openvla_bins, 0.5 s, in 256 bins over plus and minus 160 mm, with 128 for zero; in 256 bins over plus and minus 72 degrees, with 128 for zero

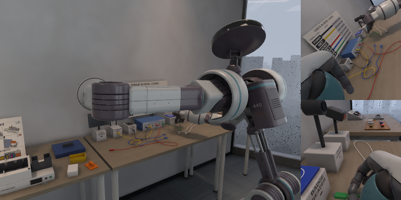R 279 234 1944, -27 72 64, 87 -10 48, 0, tips 24 47 133, 28 66 137, 9 56 78. L -243 123 1171, -1 93 37, -31 35 -89, 10, tips 22 -37 154, 23 -79 155, 9 -55 93. Base. Camera 1425, 0 -98 -18

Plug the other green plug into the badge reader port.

127 127 128 130 130 124 0 127 124 130 127 132 130 128 128 128 128 128 128 128 128 128 20 128 128 128 128 128 128 128 128 128 128 128 128
